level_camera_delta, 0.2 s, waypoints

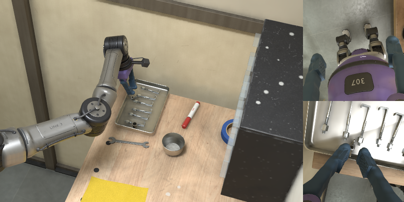R -14 1401 1269, 27 96 -8, -28 0 -96, 13. L -513 1201 1161, 0 100 0, 96 0 -28, 100. Camera 2342, 3 76 65, 100 -4 0

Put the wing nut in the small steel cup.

R500515500498500494500
